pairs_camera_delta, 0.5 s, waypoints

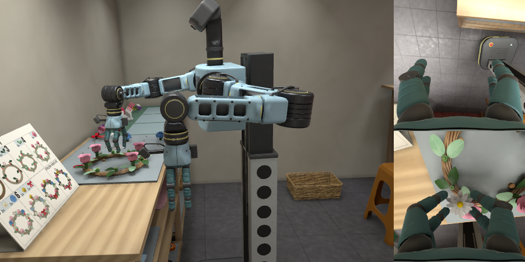R -330 66 1364, 3 98 22, 19 -22 96, 38, tips 18 -28 131, 19 27 131, -19 27 131, -19 -27 131. L -43 156 828, 5 97 25, -5 -25 97, 112, tips 19 66 131, 19 -66 131, -19 -66 131, -19 66 131. Base. Camera 513, -5 -97 -25

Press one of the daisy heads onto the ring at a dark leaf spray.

R: position x=-1 y=+2 z=-1 rotation rx=-0.4 ry=-0.1 rz=+0.3 grip=-4 thumb thumb_x=+0 thumb_y=+1 thumb_z=-1 index index_x=+0 index_y=-2 index_z=-1 middle middle_x=+0 middle_y=-4 middle_z=-1 ring ring_x=+0 ring_y=+3 ring_z=-1 | L: position x=+0 y=+0 z=+0 | base forward=+0 left=+0 turn_left=+0.0
